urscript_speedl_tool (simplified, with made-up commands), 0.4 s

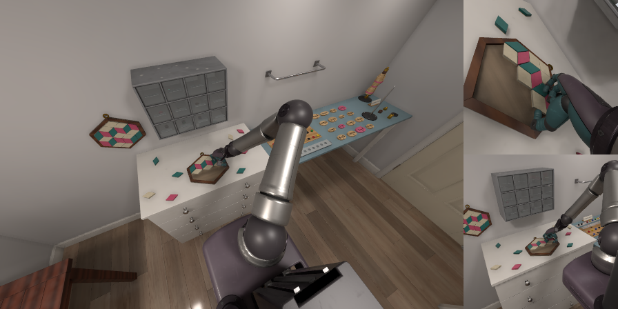R -80 780 559, 1 100 0, -81 0 58, 26, tips 17 19 106, 16 76 107, 6 43 73, -10 39 63, -22 40 56. Base. Camera 796, 0 78 63, 100 0 0

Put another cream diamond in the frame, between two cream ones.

speedl(in_tool([-0.064, -0.009, -0.065, 0.00, 0.00, -0.02]), a=5)
rq_move(180)
set_thumb([0.000, 0.000, 0.000])
set_index([0.001, -0.006, 0.001])
set_middle([0.000, 0.000, 0.000])
set_ring([0.000, 0.003, 0.007])
set_little([0.000, 0.000, 0.000])
set_base([0.000, 0.000, 0.000])
